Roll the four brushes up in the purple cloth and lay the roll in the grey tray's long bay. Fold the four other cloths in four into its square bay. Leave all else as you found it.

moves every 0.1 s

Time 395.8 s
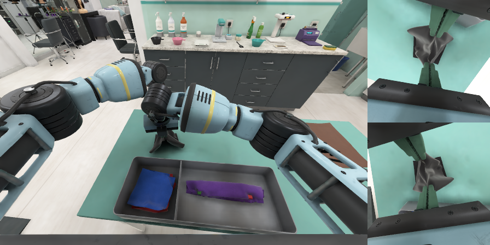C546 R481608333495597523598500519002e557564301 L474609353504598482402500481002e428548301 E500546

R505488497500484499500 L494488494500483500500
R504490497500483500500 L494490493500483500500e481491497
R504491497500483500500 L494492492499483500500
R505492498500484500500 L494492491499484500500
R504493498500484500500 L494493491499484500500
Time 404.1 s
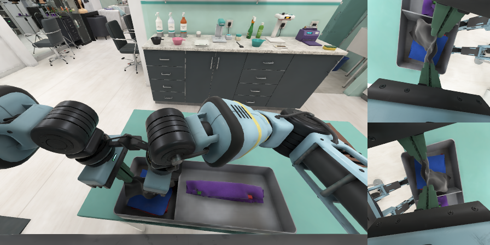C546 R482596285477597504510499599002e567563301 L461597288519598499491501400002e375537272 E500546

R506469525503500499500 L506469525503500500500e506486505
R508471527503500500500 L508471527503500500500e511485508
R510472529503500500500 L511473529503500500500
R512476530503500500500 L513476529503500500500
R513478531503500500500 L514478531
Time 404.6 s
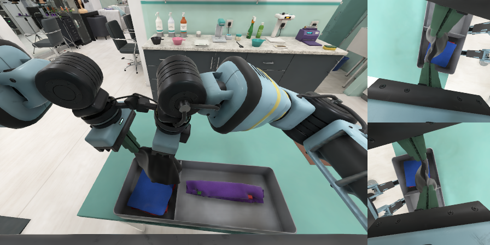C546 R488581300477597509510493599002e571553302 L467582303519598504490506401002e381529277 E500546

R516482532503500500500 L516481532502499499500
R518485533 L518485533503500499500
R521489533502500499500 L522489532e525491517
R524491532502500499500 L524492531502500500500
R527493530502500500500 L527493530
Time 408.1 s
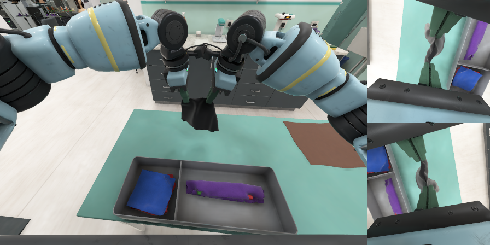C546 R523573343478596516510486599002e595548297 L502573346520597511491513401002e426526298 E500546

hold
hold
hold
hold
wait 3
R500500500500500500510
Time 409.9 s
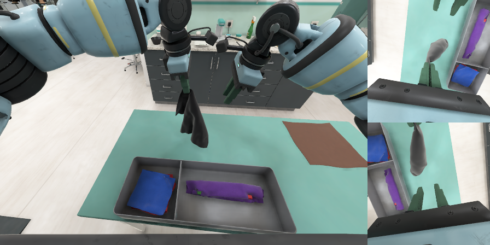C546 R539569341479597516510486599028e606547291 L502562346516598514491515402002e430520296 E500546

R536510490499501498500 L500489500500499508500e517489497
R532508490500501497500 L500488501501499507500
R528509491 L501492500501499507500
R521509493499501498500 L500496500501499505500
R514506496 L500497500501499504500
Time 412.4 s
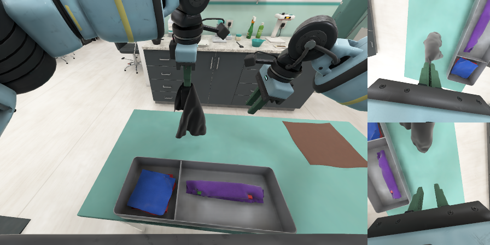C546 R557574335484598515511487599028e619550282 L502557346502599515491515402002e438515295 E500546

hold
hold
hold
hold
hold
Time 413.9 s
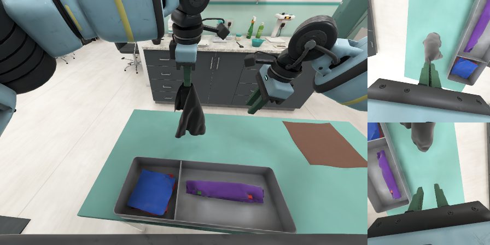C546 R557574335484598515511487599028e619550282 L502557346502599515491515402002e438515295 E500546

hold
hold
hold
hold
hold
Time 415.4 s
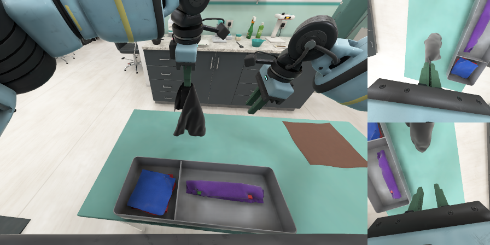C546 R557574335484598515511487599028e619550282 L502557346501599515491515402002e438515295 E500546

hold
hold
hold
hold
hold
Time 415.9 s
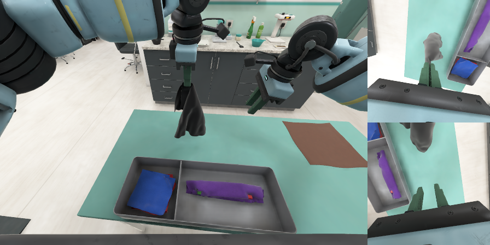C546 R557574335484598515511487599028e619550282 L502557346502599515491515402002e438515295 E500546

hold
hold
L500501500500497499500
L501502500499493499500
L502502500499490499500
L503503499499488499500
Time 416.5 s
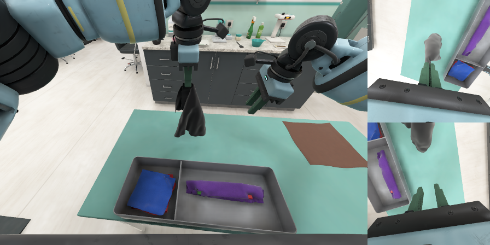C546 R557574335484598515511487599028e619550282 L503558346501599514502514401002e439515295 E500546

L503503499499486498500
L502503499499486498500
L502503499500486498500
L502504499500486499500
L502503499499486499500e503499499
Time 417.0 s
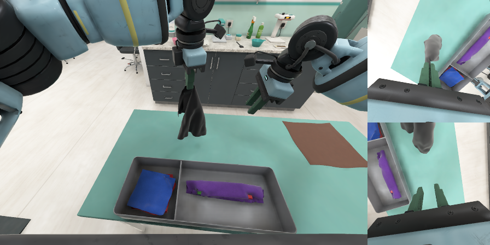C546 R557574335484598515511487599028e619550282 L504560346501599513528513405002e440516295 E500546

L503503499499486498500
L503502499499486498500
L502502499499487498500
L502503499499487498500
L502504499499486498500
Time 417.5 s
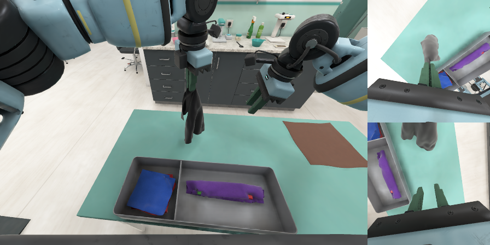C546 R557574335484598515511487599028e619550281 L505561345501599512552509415002e441515295 E500546

L503503499499486499500e503497498
L503503499499486499500
L503502499500486498500
L502504499499487498500
L501503500499488498500
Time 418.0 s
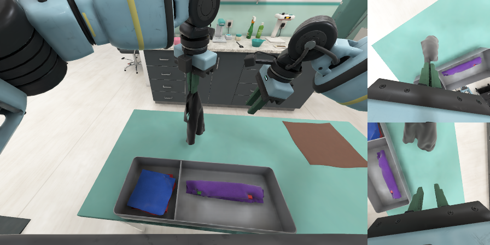C546 R557574335484598515511487599028e619550282 L507563345501599511572507431002e442515295 E500546

L502503500499489499500
L502502500500492499500
L501501499500495499500
L500500499500497500500
hold
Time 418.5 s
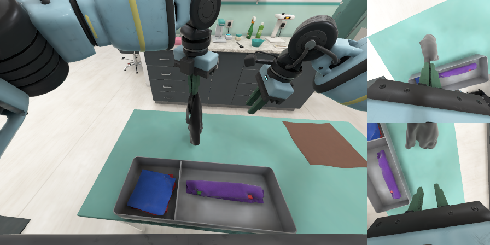C546 R557574335484598515511487599028e619550282 L507564344501599511579506439002e443516295 E500546

hold
hold
hold
hold
hold
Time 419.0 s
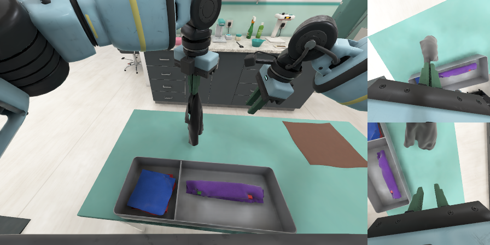C546 R557574335484598515511487599028e619550282 L507564344501599511579506439002e443516295 E500546

hold
hold
hold
hold
hold
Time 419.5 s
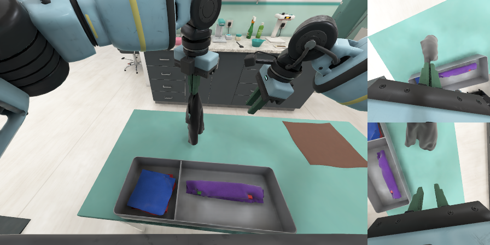C546 R557574335484598515511487599028e619550282 L507564344501599511579506439002e443516295 E500546

hold
hold
hold
hold
hold
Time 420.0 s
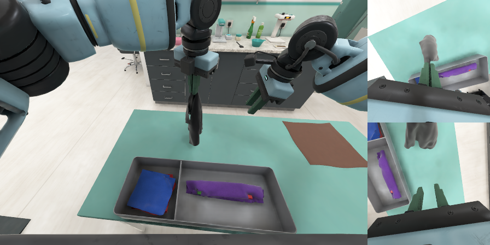C546 R557574335484598515511487599028e619550282 L507564344501599511579506439002e443516295 E500546

hold
hold
hold
hold
hold
hold
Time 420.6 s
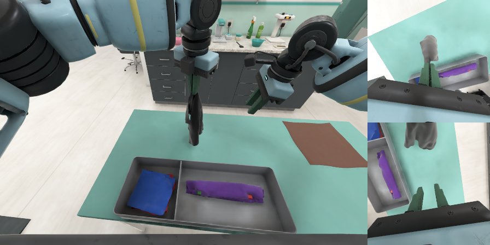C546 R557574335484598515511487599028e619550282 L507564344501599511579506439002e443516295 E500546

hold
hold
hold
hold
R500501500 L497506501
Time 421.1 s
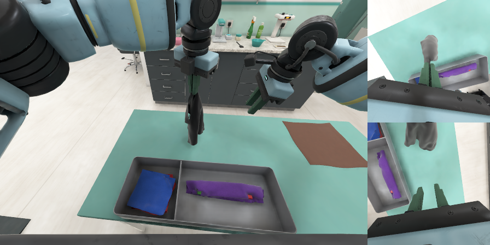C546 R557574335484598515511487599028e619550282 L507564344501599511579506439002e443516295 E500546

R499502501 L494512501
R498503501 L490518501
R497504501499500500500 L487521501e486506503
R497505501 L485523502e484508503
R497506501e498500502 L484523502e483509503
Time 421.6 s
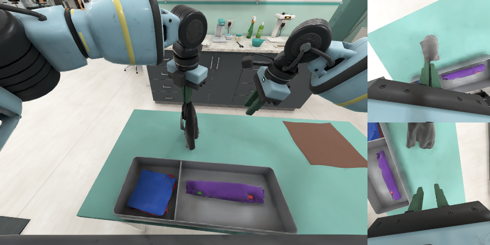C546 R555576335484598514511488599028e619551282 L501574345501599511579506439002e436519296 E500546

R497506502499499500500 L483521502499500500500e483510503
R496507502 L482519502e483507501
R494511501498500500500 L481521502499501500500
R494510502 L481520502
R493510503499500500500 L480519503499501500500
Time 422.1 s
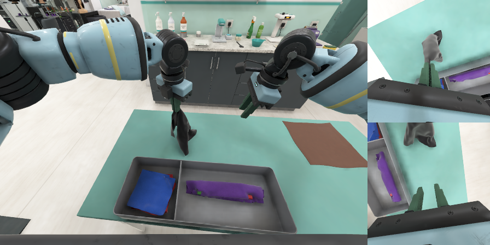C546 R553581337484598512510490599028e617552283 L491585346501600509578505438002e427524297 E500546

R493510502499500500500 L480519502499502500500
R492511502499500500500 L480518502499502500500
R492512502499500500500 L480518502499502500500
R491512502498500500500 L480519502499503501500
R491512502 L480519503499503501500e487507498
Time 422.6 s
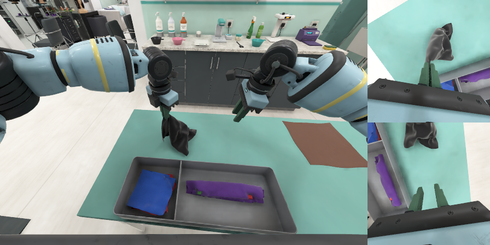C546 R548587338484598509510493599028e614555286 L480595347501600507575504434002e419530297 E500546

R491513503499500500500 L480518503499504500500e487506498
R490514502 L480518502499505500500
R489514502499500500500 L480519502499505500500
R489512502499500500500 L480518503499505501500
R489513502 L480519502499506501500
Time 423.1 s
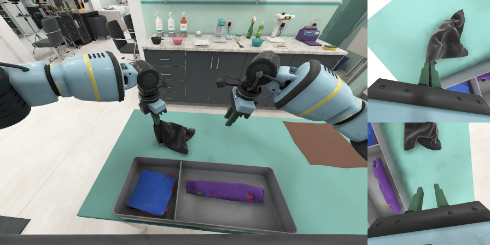C546 R543594339484598507510494599028e610558288 L469605348501600505569503428002e412535296 E500546

R490513502499500501500 L481519502499506500500
R489512502498499501500 L481519502498506500500
R489511502 L481519503498507501500
R489511502499500500500 L481520502498508501500
R489511502499500500500 L481520502498508500500e493510498
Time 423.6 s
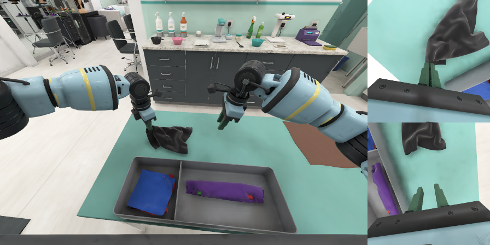C546 R537601340483598505509497600028e605561290 L458616349500600502559501419002e406541295 E500546

R489511503499500500500 L481519502498508500500e494508498
R488511503499500500500 L481518503499509500500e493508497
R487512502499500500500 L480518503500510500500
R487511502499500500500 L479518502500510500500
R488510502499500500500 L480515502500509500500
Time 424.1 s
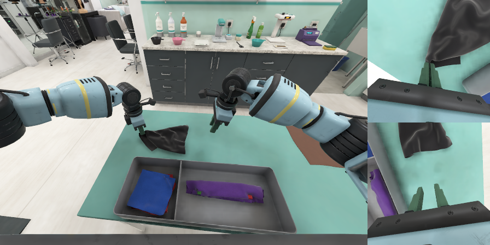C546 R530607341483599502509499600028e599564293 L448626350501600500544499410002e402546293 E500546

R490508502 L483512502500508500500
R492506501 L487509502500507500500
R494504501 L491507501500505500500
R497503501499500500500
R499501500 L499500500500501500500
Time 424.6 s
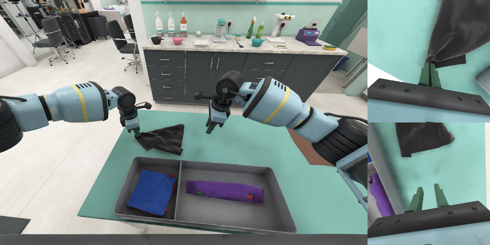C546 R527609342483599501509500600028e596565294 L442630351501600499535499407002e399549292 E500546

hold
L500500500
R499500500
R493502501500500499500
R485505503500500498500
R476509504500500496500
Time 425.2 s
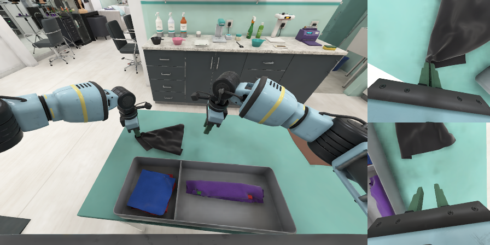C546 R524610342485599501509500600028e592565295 L442630351500600499535499406002e399549292 E500546

R470512504500500495500
R468514504500500495500
R469515504500500495500
R471517505500500495500
R472518504500500495500
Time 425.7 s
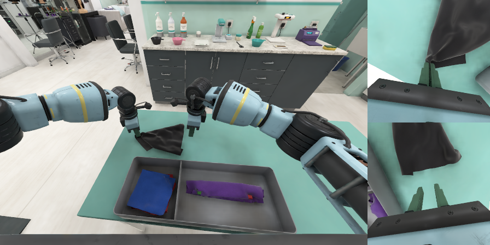C546 R508618345494600501509500600028e573566300 L442630351500600499535499406002e399549292 E500546

R475519503500500496500
R479517503500500497500
R486514502500500498500
R490509501
R495505501
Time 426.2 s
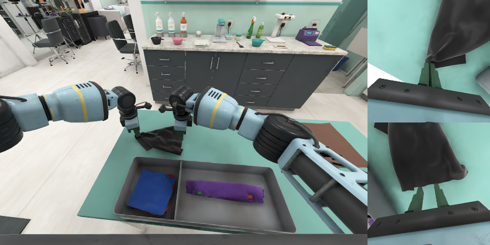C546 R498626346499600500509500600028e559568300 L442630351500600499535499406002e399549292 E500546

hold
R500500500500500499500
hold
hold
R499506500
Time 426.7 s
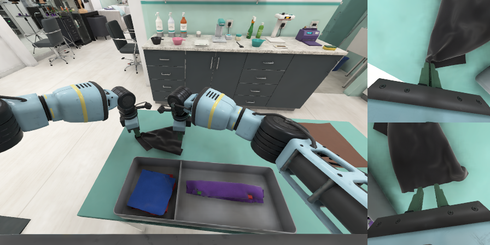C546 R498627346500600500509500600028e558568300 L442630351501600499535499406002e399549292 E500546

R497512500
R497515499
R497513499
hold
R500502500
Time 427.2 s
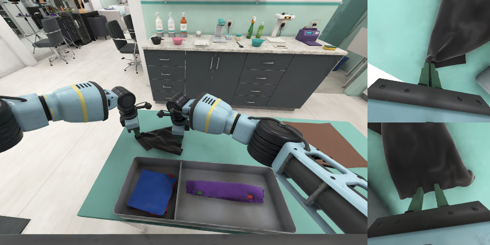C546 R496633346500600500509500600028e556570299 L442630351501600499535499406002e399549292 E500546

hold
hold
hold
R500502500
R500503500
R500504500
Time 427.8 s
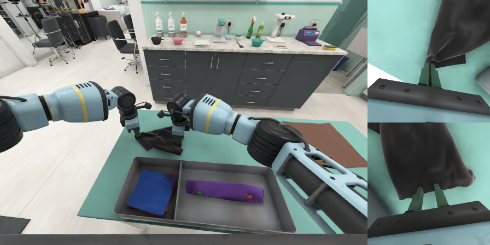C546 R496633346500600500509500600028e556571299 L442630351501600499535499406002e399549292 E500546

R499504500
R499504500
R500503500
R500503500
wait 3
R500504500500500501500
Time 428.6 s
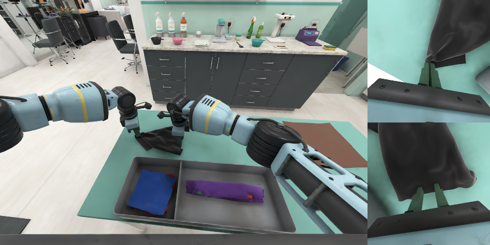C546 R496634346500600500509500600028e556571299 L442630351501600499535499406002e399549292 E500546

R500504500499500501495
R500503500
L500500501
hold
R500504500500500500496
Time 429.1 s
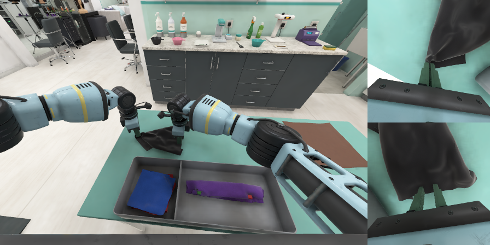C546 R496634346499600499509501600020e556571299 L442630351501600499535499406002e399549292 E500546

hold
R500503500500500500497
hold
R500504500500501500497
hold
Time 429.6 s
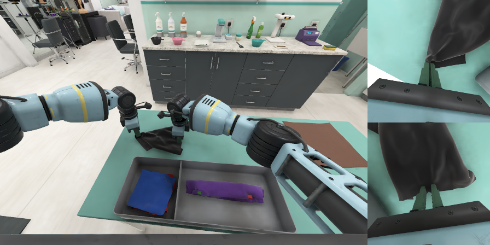C546 R496634346499600499510501600014e556571299 L442630351501600499535499406002e399549292 E500546

R500503500500500500500
hold
R500504500500500500495
hold
R501503500500500500497
hold
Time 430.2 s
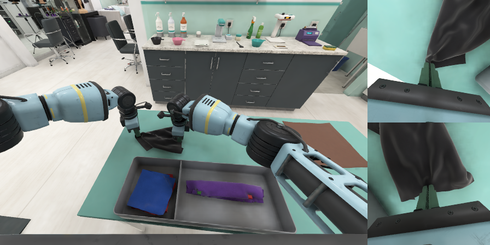C546 R496634346499600500509500600003e556571299 L442630351501600499535499406002e399549292 E500546

R501504500500500500497
hold
hold
R501504500499500500504
hold
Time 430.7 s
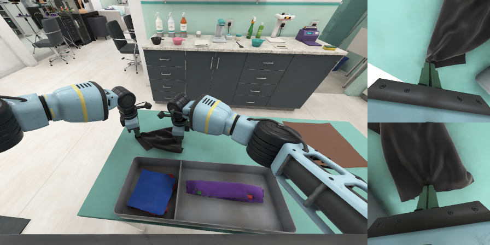C546 R496634346499600499509501600002e556571299 L442630351501600499535499406002e399549292 E500546

hold
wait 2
R502496500500501499500 L500495501500502500500
R503487500 L500488501501505501500
R505476501501500499500 L501480502501508501500
R506470502 L503477502501509500500e500486500
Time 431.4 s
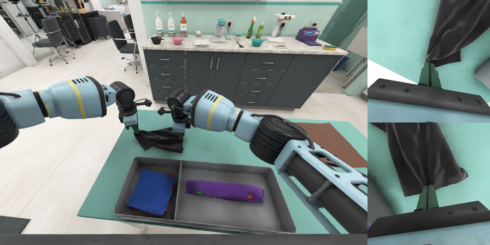C546 R498627346501600500509500600002e558569299 L443624351500600500527500404002e399547291 E500546

R507467503501500500500 L504474503501510500500e501483500
R508467503501500500500 L505474504501510500500
R509468504501500500500 L506473505501510500500
R509468506502500500500 L507472507502511500500
R511469508502500499500 L507472509502511500500
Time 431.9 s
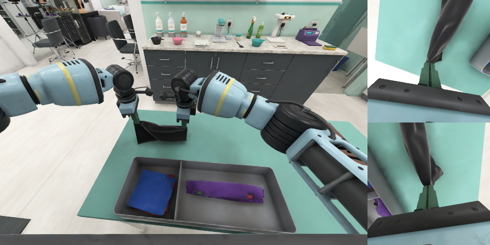C546 R502610349500600503510497599002e563560302 L446609354500600503508503400002e400540292 E500546

R512471510502500499500 L507473511502511500500
R512475511503500500500 L508476513503510501500
R511480512503500500500 L507480513504509501500
R509486511503500499500 L506485511503507500500
R506491508 L504490508502505500500
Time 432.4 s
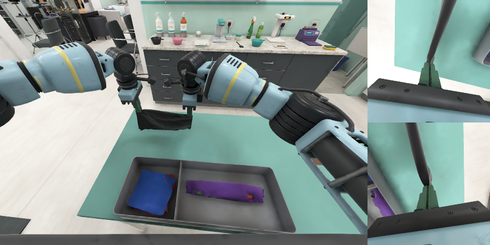C546 R508599354501600508509492599002e566553302 L449598360501600508492508401002e404536293 E500546

R503495504 L502496504
R501498501501500500500 L500499502501501500500
hold
hold
hold
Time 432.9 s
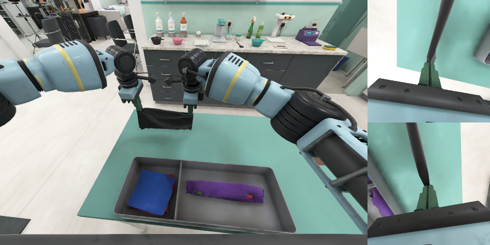C546 R508598355501600509509491599002e567552302 L450597361501600509490509401002e405535294 E500546

hold
hold
hold
hold
hold
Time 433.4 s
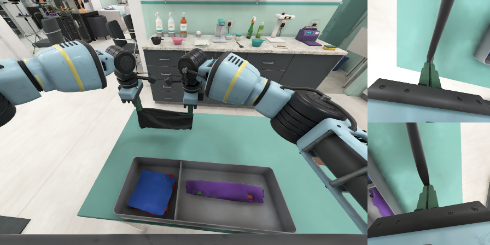C546 R508598355501600509509491599002e567552302 L450597361501600509491509401002e405535293 E500546

hold
hold
hold
hold
hold
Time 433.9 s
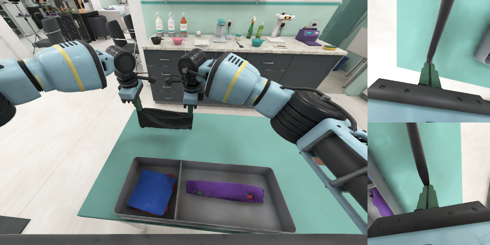C546 R508598355501600509509491599002e566552302 L450597361501600509491509401002e405535293 E500546

hold
hold
R501504500 L500505500
R502509500 L501510500e502500501
R502515501 L502516500
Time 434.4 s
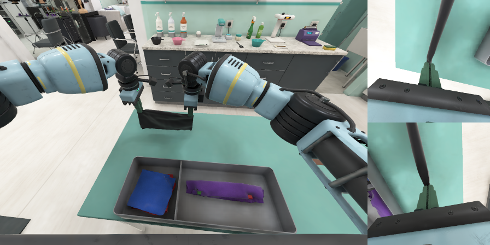C546 R508600355501600509509491599002e567553302 L450600361501600509491509401002e405536294 E500546

R502518500500501500500 L502518500
R501518495 L500520495
R499516490500500501500 L499516490
R499512485 L498513484
R498511482 L498511482
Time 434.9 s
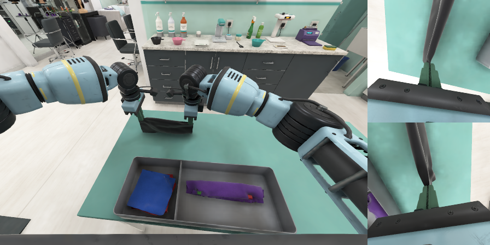C546 R508609350501600509510491599002e570559302 L450609356501600509490509401002e402539293 E500546

R498512482 L498511482
R498513483 L498513483
R499514484 L497514484
R499514485 L498515484499500500500
R498515484 L498515484e492503496
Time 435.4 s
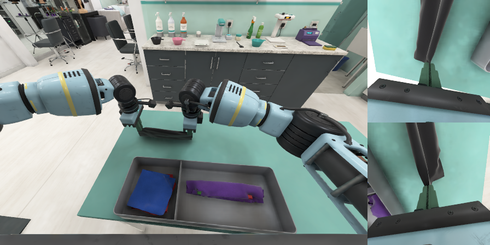C546 R507616341501600509510491599002e574563300 L449616347501600509491509401002e396542290 E500546

R498515484 L498515484e493500496
R499514484 L498513484e492502495
R499513484 L498513484
R499515484 L498515484
R498514484 L498514485
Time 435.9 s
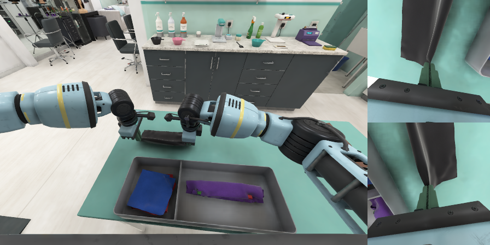C546 R507624333501600509510491599002e577568299 L448624339501600509490509401002e392543287 E500546

R498515484 L498514484
R498514485 L498515484
R499513486 L498514486
R499512489 L499511489
R500509491 L499509491
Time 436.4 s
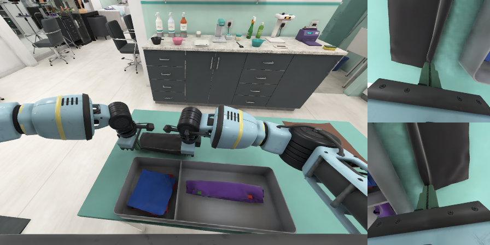C546 R506631325501600509510491599002e578573297 L447631332501600509490509401002e389547285 E500546

R500506494 L499506494
R500503497 L499503497
hold
hold
hold
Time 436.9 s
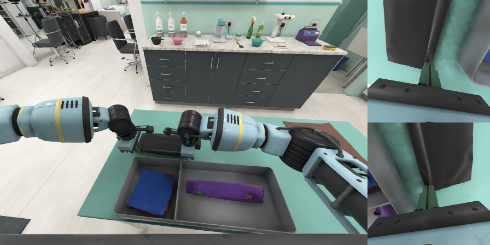C546 R506632324501600509510491599002e578574297 L447632330501600509490509401002e388547285 E500546

R500500500500500500510 L500501500500500500506
R500500500500500500507
hold
R500500500500500500497
hold
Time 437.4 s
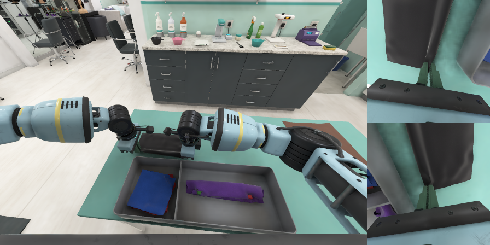C546 R506632324501600509510491599002e579574297 L447632330501600509490509401007e388547285 E500546

R500500500500500500507
hold
hold
R500500501500500500512 L500500500500500500513
hold
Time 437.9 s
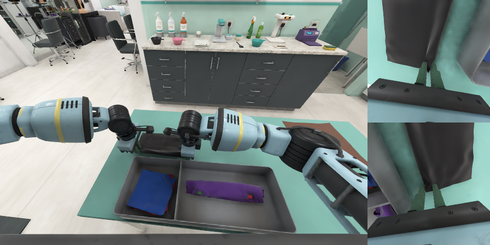C546 R506632324501600509510491599020e579574297 L447632330501600509490509401018e388547285 E500546

hold
hold
R499496499500500500508 L500496500500500500508
R500488499 L500489500
R500479501499501500500 L501479504500501500500e500486500
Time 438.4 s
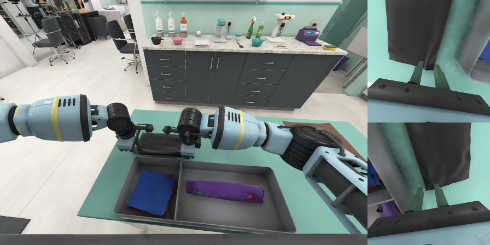C546 R506628324501600509510491599028e579573297 L447629330501600509490509401028e388546284 E500546

R499472502499504501500 L502472509499504499500
R496472503499508502503 L504472518498508498503
R495478505498512503500 L506479527497512497500
R493487504498514504500 L509488530497515497500
R493494503498515504500 L510494527497517497500
